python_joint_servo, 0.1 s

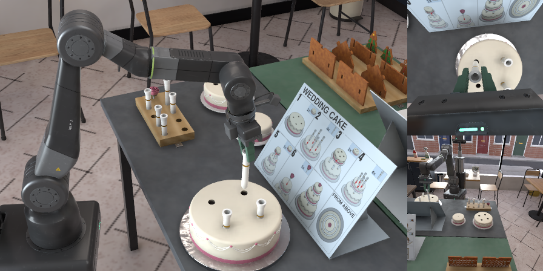R joints -5 25 74 3 71 -14, 588 -13 1003, 16 6 -98, 31 -95 0, 24. Torso joints 343. Base. Camera 387 -1152 1913, 6 80 -60, 100 -7 0
arm.servo_j([-0.082, 0.443, 1.288, 0.044, 1.240, -0.246])
arm.gripper.move(0.024)
torso.move(0.343)
base.move(0.000, 0.000, 0.000)

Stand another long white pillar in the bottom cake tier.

arm.servo_j([-0.078, 0.448, 1.295, 0.041, 1.226, -0.249])
arm.gripper.move(0.019)
